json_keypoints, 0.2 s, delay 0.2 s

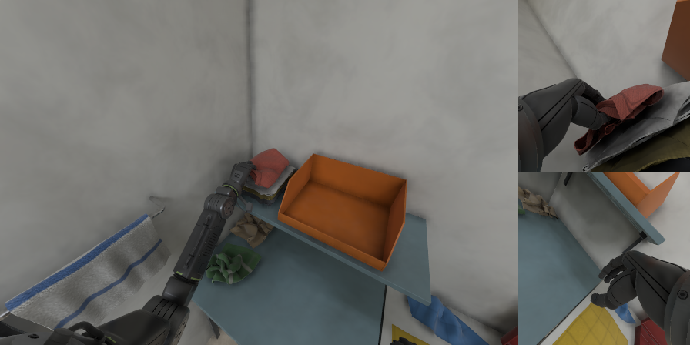R 349 -237 1013, 26 3 -96, 96 11 26, 30, tips 12 18 105, 18 60 105, 3 60 105, -11 61 103, -24 63 92. L 673 250 1232, 88 -7 -47, -47 4 -88, 1, tips 13 -34 103, 18 -49 106, 4 -48 105, -11 -42 102, -24 -43 92. Base. Head 20 34. Camera 136 29 1628, 77 28 -57, 34 -94 0
{"right": {"points": [317.9, -241.1, 1128.6, 325.5, -240.1, 1006.3, 372.9, -234.4, 1019.3], "thumb": [12.4, 18.0, 104.5], "index": [17.7, 60.0, 105.0], "middle": [3.3, 60.2, 105.1], "ring": [-10.5, 60.6, 102.6], "little": [-23.6, 62.6, 91.8]}, "left": {"points": [567.5, 258.1, 1288.1, 668.1, 250.4, 1222.4, 678.0, 249.6, 1241.0], "thumb": [13.0, -34.4, 103.2], "index": [17.7, -48.7, 105.5], "middle": [3.7, -47.5, 105.4], "ring": [-10.6, -41.6, 102.2], "little": [-23.6, -43.1, 92.1]}, "base": [0.0, 0.0, 0.000], "head": [0.352, 0.602]}

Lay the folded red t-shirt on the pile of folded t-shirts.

{"right": {"points": [318.0, -240.8, 1128.6, 325.6, -239.8, 1006.3, 373.1, -234.2, 1019.4], "thumb": [12.6, 17.9, 104.5], "index": [17.7, 60.1, 105.0], "middle": [3.4, 60.3, 105.0], "ring": [-10.5, 60.4, 102.5], "little": [-23.5, 62.8, 91.8]}, "left": {"points": [558.4, 252.0, 1285.2, 657.4, 229.9, 1220.4, 666.5, 227.7, 1238.1], "thumb": [15.3, -54.2, 94.0], "index": [16.7, -34.3, 99.5], "middle": [3.9, -41.0, 102.3], "ring": [-10.5, -41.1, 102.0]}, "base": [0.1, 0.1, 0.000], "head": [0.350, 0.604]}
